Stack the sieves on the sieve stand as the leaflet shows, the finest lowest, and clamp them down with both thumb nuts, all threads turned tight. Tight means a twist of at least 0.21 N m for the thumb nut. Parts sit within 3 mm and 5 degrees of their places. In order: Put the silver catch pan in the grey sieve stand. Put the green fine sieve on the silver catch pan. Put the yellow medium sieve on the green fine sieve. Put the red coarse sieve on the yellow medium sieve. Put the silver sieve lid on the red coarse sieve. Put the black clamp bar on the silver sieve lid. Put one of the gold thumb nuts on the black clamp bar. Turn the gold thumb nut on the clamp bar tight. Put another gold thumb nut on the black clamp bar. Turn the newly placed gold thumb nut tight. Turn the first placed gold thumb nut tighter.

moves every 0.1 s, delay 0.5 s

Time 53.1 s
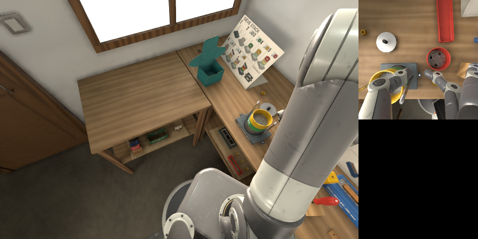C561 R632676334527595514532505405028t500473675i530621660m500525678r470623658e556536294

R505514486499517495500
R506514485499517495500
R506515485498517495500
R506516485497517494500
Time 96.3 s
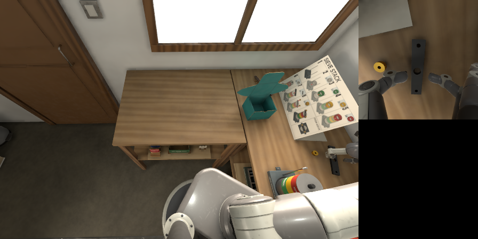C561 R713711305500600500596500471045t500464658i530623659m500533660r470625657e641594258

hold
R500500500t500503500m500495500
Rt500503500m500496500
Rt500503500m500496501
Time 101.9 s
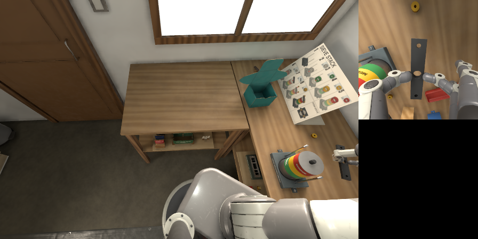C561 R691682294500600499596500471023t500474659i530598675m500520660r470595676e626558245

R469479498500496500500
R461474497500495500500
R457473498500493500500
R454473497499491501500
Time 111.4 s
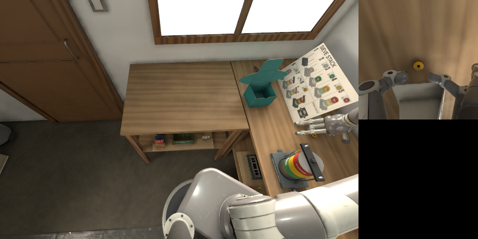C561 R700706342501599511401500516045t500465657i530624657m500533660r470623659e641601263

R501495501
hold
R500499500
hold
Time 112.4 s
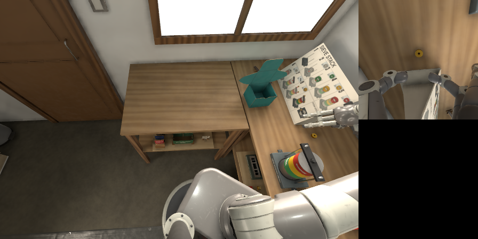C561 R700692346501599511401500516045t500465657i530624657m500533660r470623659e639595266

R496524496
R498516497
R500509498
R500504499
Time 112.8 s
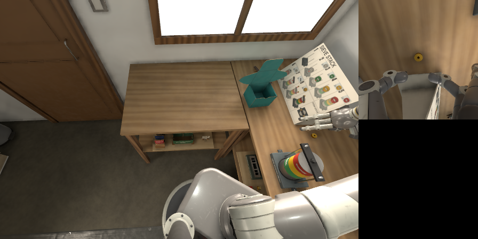C561 R700697344501599511401500516045t500465657i530624657m500533660r470623659e640597264

R500502500
hold
R500500500
hold
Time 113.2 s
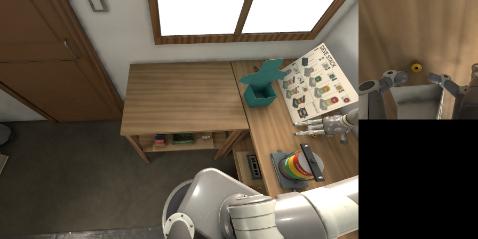C561 R698709341501599511401499516045t500465657i530624657m500533660r470623659e641601262

hold
R500490501e500496498
R499480503e500492498
R500473505
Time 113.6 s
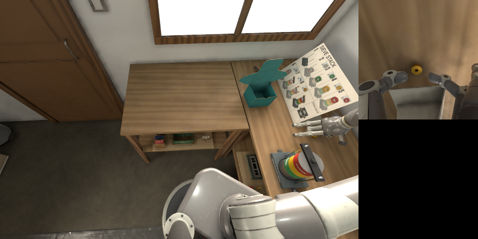C561 R698711341501599511401499516045t500465657i530624657m500533660r470623659e642602263

R500470507
R501472508
R501477507
R502485504
R501492502
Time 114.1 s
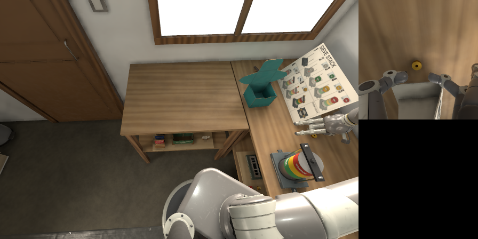C561 R698705342501599511401500516045t500465657i530624657m500533660r470623659e641600262

R500497501
R500498501
hold
hold
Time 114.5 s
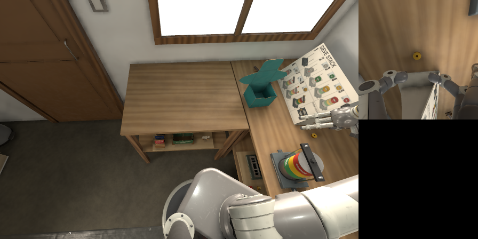C561 R699693345502599511401500516045t500465657i530624657m500533660r470623659e640594263

hold
R499508497
R498517495
R498526493
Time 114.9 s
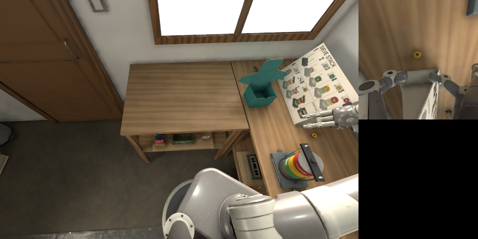C561 R699692345501599511401500516045t500465657i530624657m500533660r470623659e639593264

R498530492
R499528493
R500523495e503513497
R500515498e502510498
R500509499e501506499
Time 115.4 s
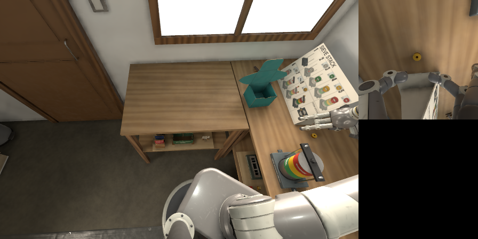C561 R698697344501599511401499516045t500465657i530624657m500533660r470623659e640595264

R500504499e501503500
R500502499e501502500
R500501500
hold
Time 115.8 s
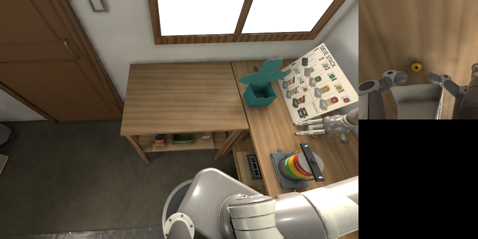C561 R698709341501599511401499516045t500465657i530624657m500533660r470623659e641600262

hold
R500507500t500506500m500495499r500502498
R501514499499500499500t500507500
R501513500m500495500
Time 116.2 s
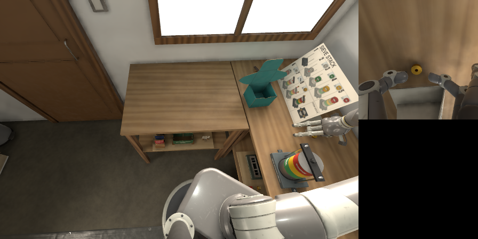C561 R698711341501599511401499516045t500465657i530624657m500533660r470623659e642602262

R501506500t500504500m500495500
R500502499t500503500m500495500
Rm500495500
R500501500t500503500m500495500
Rt500503500m500495500
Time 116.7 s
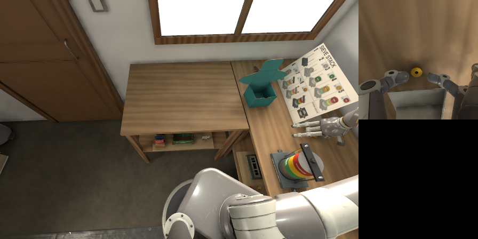C561 R698713341501599510401500516040t500467658i530624657m500531660r470623659e642604263

Rt500503500m500495500
Rt500498500m500499500
Rt500501499i500499501m500497498r500502498
Rt500504497i500494505m500493496r500498502
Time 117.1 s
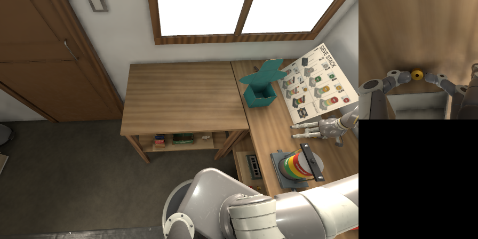C561 R698716341502599510401500516028t500472658i530624657m500524660r470622659e642605263

Rt500506497i500493506m500490495r500494505
Ri500492506m500492496r500491507
R500499500t500507498i500492506m500491497r500492506
R499498500i500492506r500494504
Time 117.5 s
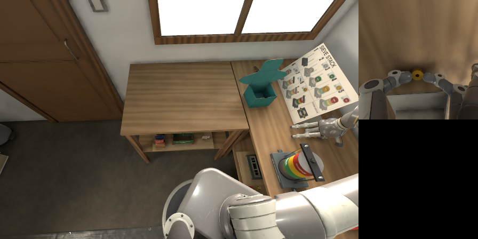C561 R699716341502599510401501516023t500473658i530624657m500520660r470622659e642605263

R499495500i500492505
R500491500t500507497i500492505m500490496
R501489500t500508497i500492505r500502498
R501490500i500492505
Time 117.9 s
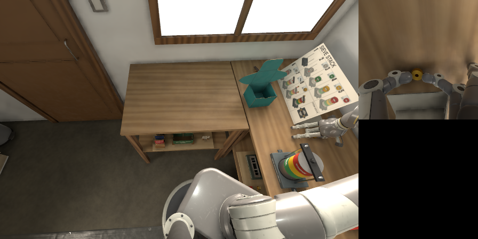C561 R699716341502599510401501516020t500475657i530618662m500518659r470615665e642605263

R500490500i500492504
R500490500i500493504
R500492500i500494503
R500495500
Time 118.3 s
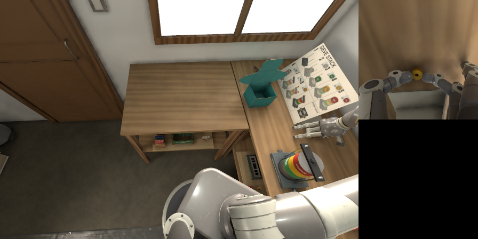C561 R698713341502599510401501516019t500475658i530607670m500518659r470604673e642604263

hold
hold
hold
R492491498
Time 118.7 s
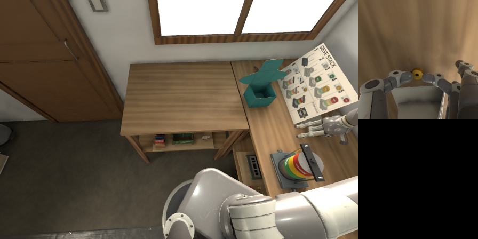C561 R699709341502599510401501516019t500476658i530598675m500518660r470602674e641601262

R483481495
R475471492500499500500e497470478
R469466490500498501500
R466463489500497501500
R464461490500496501500
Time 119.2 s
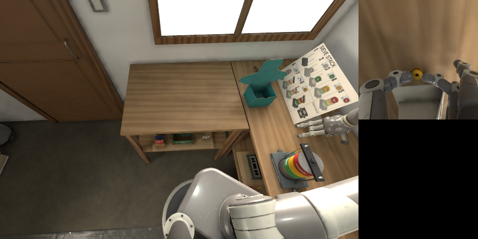C561 R699708341502599510401501516019t500476658i530595676m500518660r470602674e641600262

R462461491500494501500
R462462491499493501500
R461464490499490502500e484469481
R460465488499487502500e484473478
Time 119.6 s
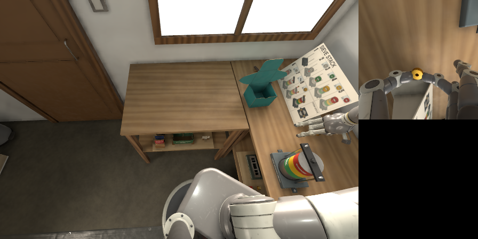C561 R688697338502599510401501514019t500476658i530595676m500518660r470602674e640587254

R461469481499482502500
R463473474499478502500
R466478469499475502500
R470482467499475503500
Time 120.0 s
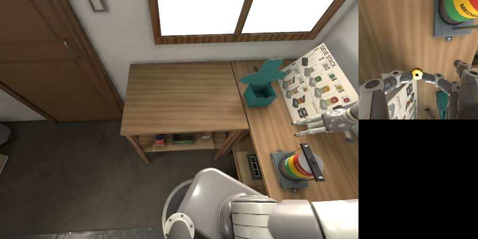C561 R672680333502599510400501506019t500476658i530595676m500518660r470602674e633569245

R476486471499479503500e488491473
R482491478499483502500
R489495487499489501500
R495497494499495501500
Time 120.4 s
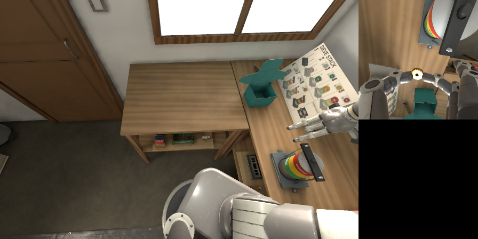C561 R657667326499600509401500484019t500476658i530595676m500518660r470602674e625557234

hold
hold
hold
hold
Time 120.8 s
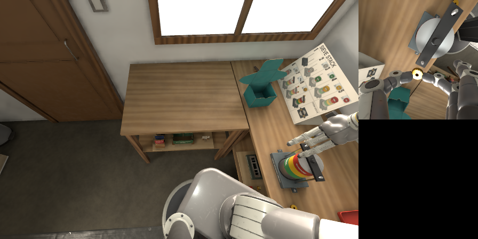C561 R643660312494600507414498449019t500476658i530595676m500518660r470602674e618551222

hold
R501503497
R502506495
R502508495
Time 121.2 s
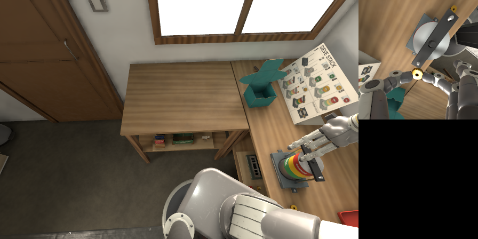C561 R642659311493600506416497446019t500476658i530595676m500518660r470602674e618551221

R502508496
R501507498
R500505499
R500504500
R500504500
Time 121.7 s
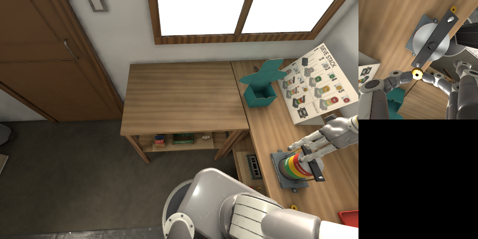C561 R643661309493600506416497446019t500476658i530595676m500518660r470602674e618551221

R500504500
R500504500500499500500
hold
R499504500
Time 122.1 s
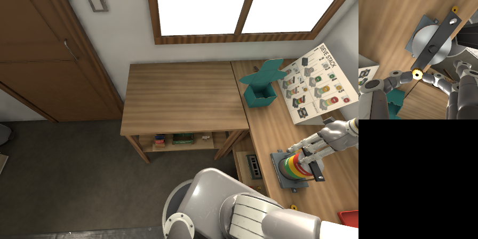C561 R643664308493600506416497446019t500476658i530595676m500518660r470602674e619552220

hold
hold
hold
R499503500
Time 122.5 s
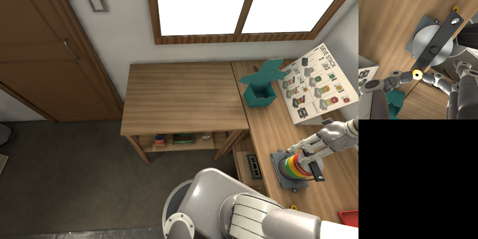C561 R643665309493600506416497445019t500476658i530595676m500518660r470602674e620553221

R499501500
R499497500
R499492500
R500488500
R500486500
R499490502
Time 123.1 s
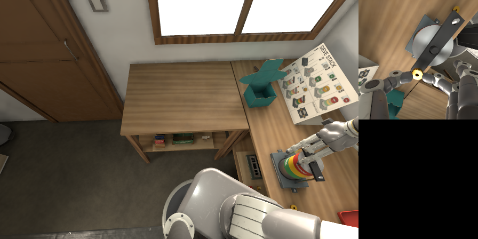C561 R643665309493600506416498445019t500476658i530595676m500519659r470602674e620553221

R498495504
R498498505
R498499505
hold
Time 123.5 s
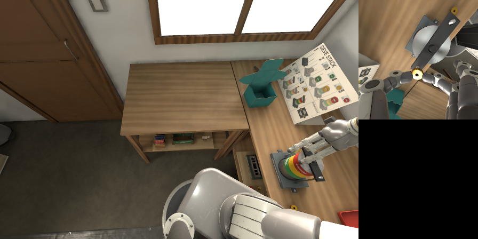C561 R643661309493600506416497445019t500476658i530595676m500518660r470602674e618551220

hold
hold
Rt500508495m500490496r500506496
hold
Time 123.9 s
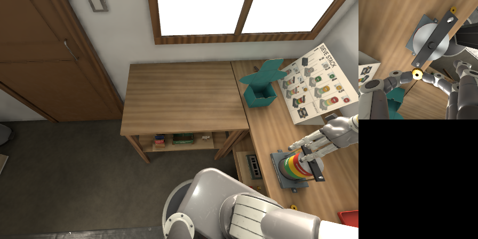C561 R642659310493600506416497445019t500476658i530595676m500518660r470602674e617550221

hold
R501503498
R503506496499501499500
R503508495
R502508496
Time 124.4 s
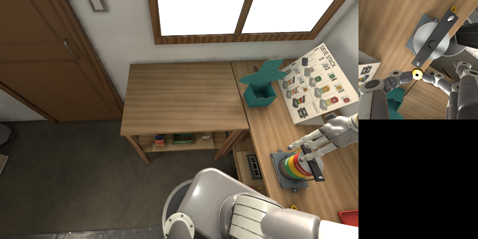C561 R642659310493600506416497445019t500476658i530595676m500518660r470602674e617550221

R501507498
R501505499e504504500
R500505500499500499500e504504500
R500504500e502502501
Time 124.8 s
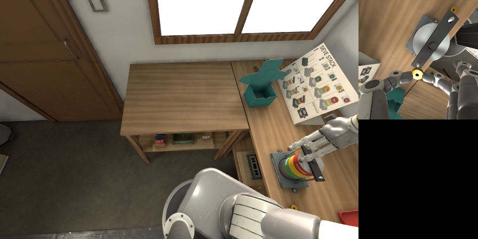C561 R643661310493600505416497446019t500476658i530595676m500519660r470603674e618550222

R499503500e501501501
R500503500e501501500
R500503500e501501500
R500504500e501501500
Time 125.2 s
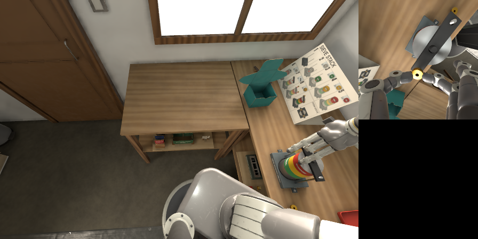C561 R643664309494600505416497446019t500476658i530595676m500519660r470603674e619552221

Re501501500
hold
hold
R500502499
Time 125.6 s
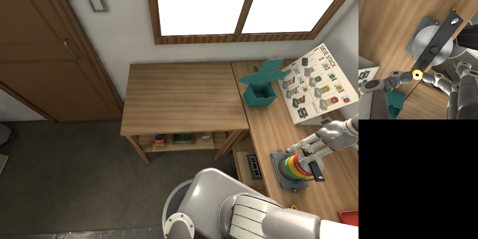C561 R643665309495600504416498446019t500476658i530595676m500519660r470603674e620553222

R500500499
R500496500
R500492500
R500488500
R499486500
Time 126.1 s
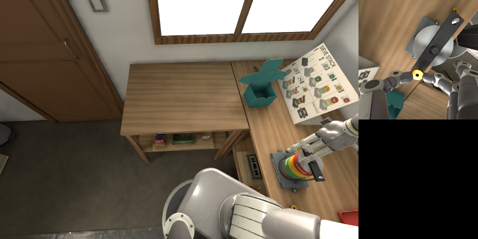C561 R644665309495600504416498446019t500476657i530595676m500519660r470603674e620553222

R498489502501500501500
R498495504502500502500
R498498504
R497499504
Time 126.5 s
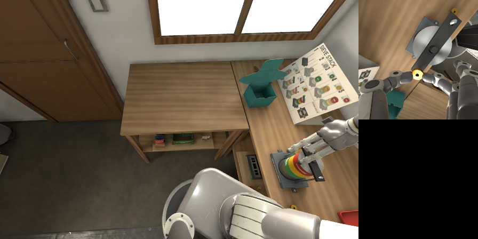C561 R643663309495600504416498446019t500476658i530595676m500519660r470603674e619552222

hold
R499500501
hold
hold
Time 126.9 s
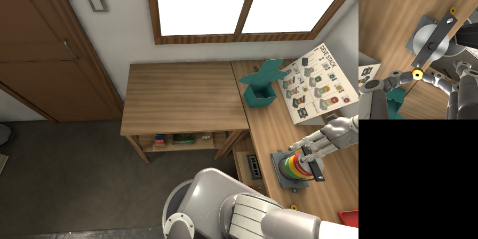C561 R643659310493600506416497446019t500476658i530595676m500519660r470603674e617551221

hold
R502503498499499499500
R504507496498499498500
R504508496497499498500
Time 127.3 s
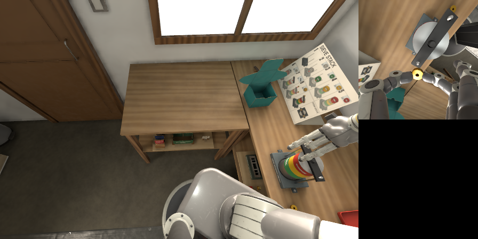C561 R642659310493600506416497446019t500476658i530595676m500519660r470603674e618551221

R503508497
R502507498499500499500
R501506499
R500504500
R500504500
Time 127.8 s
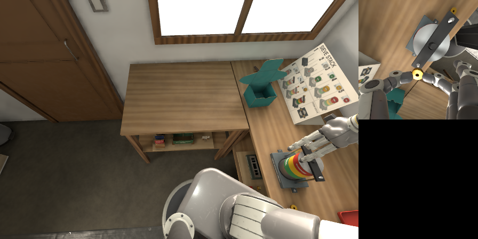C561 R643661310494600504416497445019t500476658i530595676m500519660r470603674e618551222

R500504499
R500503500
R499503500
hold
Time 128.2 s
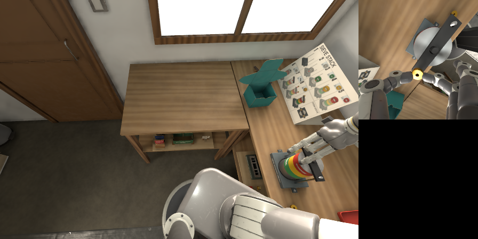C561 R644664309496600502417497445019t500476658i530595676m500519660r470603674e619551224

hold
R499504500
hold
hold
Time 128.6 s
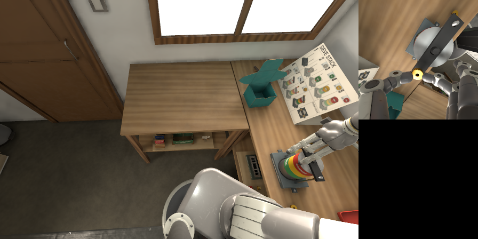C561 R644665309496600502417498445019t500476658i530595676m500519660r470603674e619552224

R500502500
R499500500
R499496500
R500492500
R500487500
R500486500
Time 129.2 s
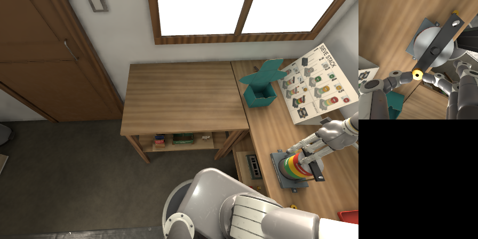C561 R644665309496600502417498445019t500476657i530595676m500519660r470603674e619552224

R498490502502501502500
R497495504504501503500
R497498504
R496499504501500501500
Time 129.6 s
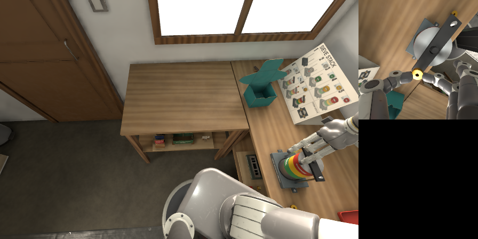C561 R644663309496600502417498445019t500476658i530595676m500519660r470603674e618551223

hold
R499500501
hold
hold
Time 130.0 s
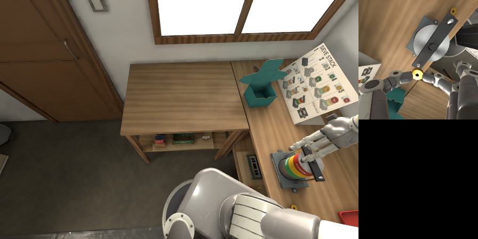C561 R643659310493600505416497446019t500476658i530595676m500519660r470603674e617550221

hold
R502503497499500499500
R504506495497500498500
R504508496497500498500
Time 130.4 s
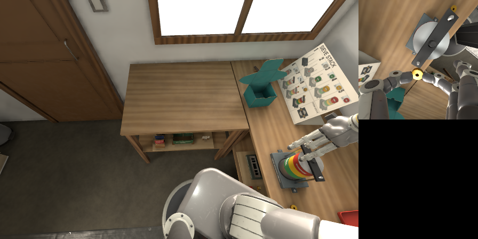C561 R642659311493600506416497446019t500476658i530595676m500519660r470603674e617550222

R503508497497500498500
R502507498e503503503
R500505499499500499500e503503500
R500504499t500507497m500489495
R500504500
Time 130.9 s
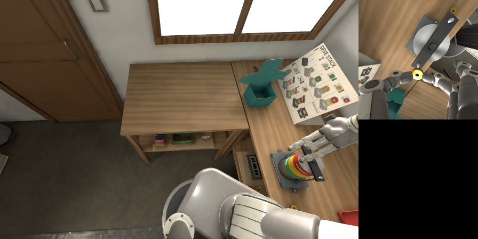C561 R643661310494600504416497445019t500476658i530595676m500519660r470603674e617550223

R500504500
R500504500
R499503500
R499503500
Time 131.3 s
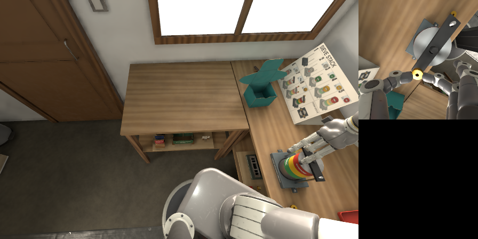C561 R644664308496600501416497446019t500476658i530595676m500519660r470603674e619551224

hold
R499504500
hold
hold
